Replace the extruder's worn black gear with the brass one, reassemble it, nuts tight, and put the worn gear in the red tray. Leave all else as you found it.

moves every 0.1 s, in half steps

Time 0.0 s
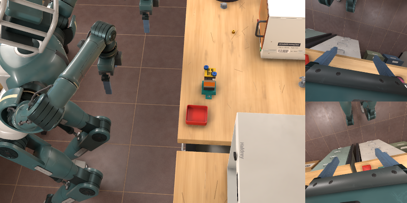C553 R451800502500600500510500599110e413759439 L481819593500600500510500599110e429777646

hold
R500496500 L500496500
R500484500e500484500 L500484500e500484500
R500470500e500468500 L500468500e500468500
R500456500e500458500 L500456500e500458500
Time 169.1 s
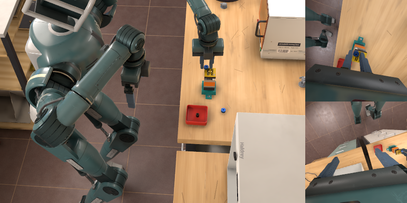C553 R475771465500600500521500598110e426741414 L536832542500600500600500498022e501759606

L500500500500520500500
L500500502500556500500
L500500500500592500500
L500500500500608500500
L500500500500612500495
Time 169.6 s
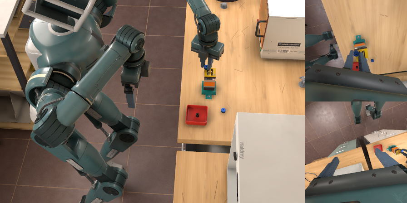C553 R475771465500600500521500598110e426741414 L536832542500600500581500442016e501762607

L502500500500614500500e504514504
L502500500500614500500
L502500500500612500500
L502500500500612500500
L502500498500612500500e502510502
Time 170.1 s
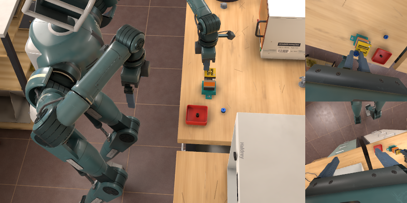C553 R475771465500600500521500598110e426741414 L535832542500600500490500400016e502766608

L502500498498612500500
L502500498498614500500
L502500498498614500500
L502500498498614500500e502508502
L502500498498614500500
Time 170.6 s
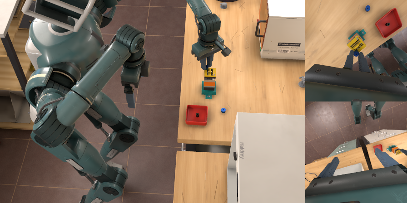C553 R475771466500600500521500598110e426741414 L536832542499600500409500459016e503770609

L500500496498612498500
L500500496500612498500
L500500496500614500500
L500500496500614500500
L500500496498612500500e500504502
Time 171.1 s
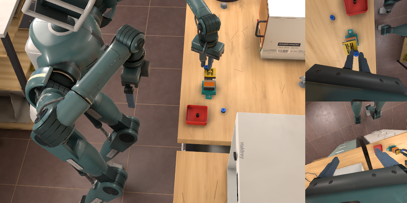C553 R475771465500600500521500598110e426741414 L536832542500600501419500558016e504773610

L500500496498612502500
L500500496500614500500
L498500498500614500500
L498500498500614500500
L498500498500612500500
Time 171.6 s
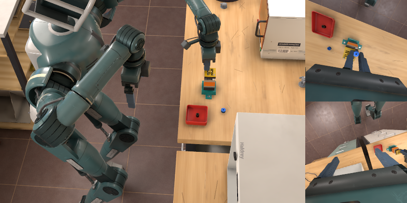C553 R475771465500600500521500598110e426741414 L536832542500600500510500600016e504775610

L498500498500612500500e500502500
L498500498500606500500
L498500498500568500500
L500500498500524502510
L500500498500498502506
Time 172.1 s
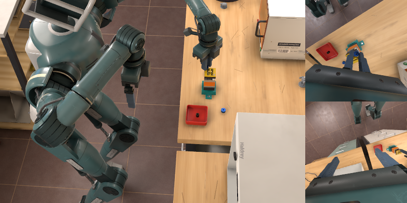C553 R475771465500600500521500598110e426741414 L536832542500600500573500569019e504776610

L500500500500482500500
L500500502500444500500
L500500502500408500500
L500500500500390500500e498488500
L500500500500386500500
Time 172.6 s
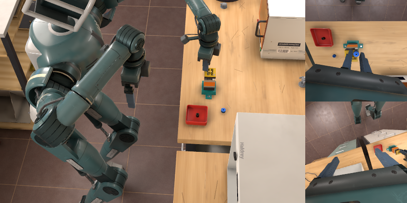C553 R475771465500600500521500598110e426741414 L536832542500600500522500598022e504775610

L500498500500386500500
L500500500500388500500
L500500500500388500500
L500500500500388500500e498486498
L500500500500386500500
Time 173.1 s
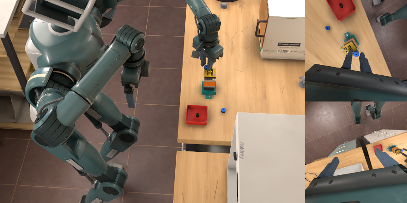C553 R475771465500600500521500598110e426741414 L536832542500600500434500575022e503773610

L500500498500386500500
L500500500500388500500
L500500500500388500500e496484500
L500500500500388500500
L498500500500386500500
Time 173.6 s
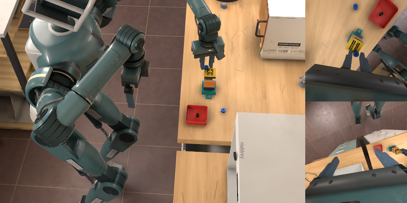C553 R475771465500600500521500598110e426741414 L536832542500600500402500480022e503769609

L500500502500386500500
L500500500500388500500
L500500500500388500500
L500500500500386500500e496484496
L500500500500388500500
